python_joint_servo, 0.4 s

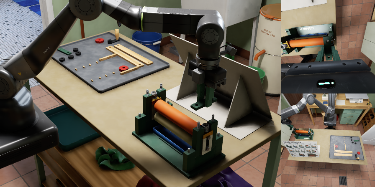R joints 47 54 36 0 90 -48, 477 -543 238, 0 1 -100, 2 -100 -1, 23. Torso joints 499. Base. Camera -288 -1275 890, 50 70 -51, 81 -59 -1
arm.servo_j([0.822, 0.944, 0.622, 0.005, 1.577, -0.840])
arm.gripper.move(0.023)
torso.move(0.499)
base.move(0.000, 0.000, 0.000)

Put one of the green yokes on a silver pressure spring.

arm.servo_j([0.841, 0.992, 0.624, -0.001, 1.520, -0.868])
arm.gripper.move(0.000)
